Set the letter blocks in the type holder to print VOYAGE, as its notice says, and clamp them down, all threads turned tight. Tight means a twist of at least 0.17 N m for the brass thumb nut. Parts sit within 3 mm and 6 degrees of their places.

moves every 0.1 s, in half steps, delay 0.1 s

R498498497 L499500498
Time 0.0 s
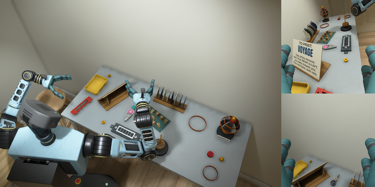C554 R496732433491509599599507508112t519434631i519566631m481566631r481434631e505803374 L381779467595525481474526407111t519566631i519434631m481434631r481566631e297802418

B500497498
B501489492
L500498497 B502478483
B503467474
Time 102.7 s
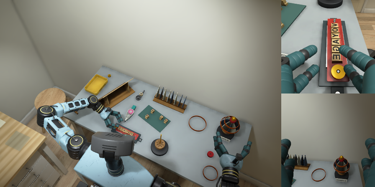C554 R594732355529508595595507470112t519434631i519566631m481566631r481434631e580803297 L458834435574555461454499411032t519524631i519475631m481477631r481536633e370769408

L473500526m500499500r500481497
L472500504r500480496
L462500457r500483496
L457500421r500496499
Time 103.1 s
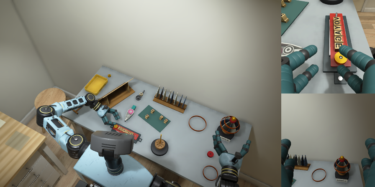C554 R594732356529509595595507470112t519434631i519566631m481566631r481434631e580803297 L453834438574555461454500411032t519524631i519475631m481476631r481520630e369769408

L471498421r500505501
L495498446r500508502
L517500477
L531500490
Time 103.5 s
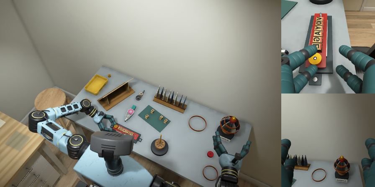C554 R593732355529509595595507470112t519434631i519566631m481566631r481434631e580803297 L449834427574555462454501411032t519524631i519475631m481473631r481522630e363767399

L541500486m500502500
L541500478
L539500476m500506500
L535502487m500511500
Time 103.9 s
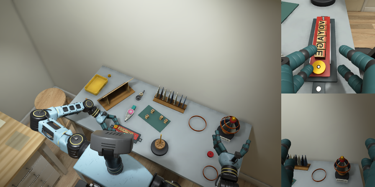C554 R594732356529509595595507470112t519434631i519566631m481566631r481434631e580804297 L454834427574555463454501411032t519524631i519475631m481466632r481524631e364767401

L536502525m500514499
L534500554m500513499e542508553
L520500556m500508499e534502542
L499498538m500499500
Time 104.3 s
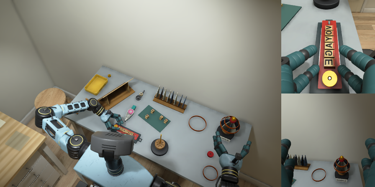C554 R594732355529509595595507470112t519434631i519566631m481566631r481434631e580803297 L460834431574555461453500412032t519524631i519475631m481479631r481524631e368769406

L479498523m500496500
L470500514r500492499
L469500494r500488498
L472502476r500485498
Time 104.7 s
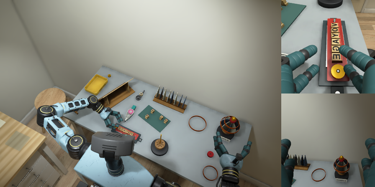C554 R594732355529509595595507470112t519434631i519566631m481566631r481434631e580803297 L458834434574555461454500411032t519524631i519475631m481477631r481535633e370768408

L484500472m500499500r500485497
Lr500489497
Lr500498500
Lr500503501
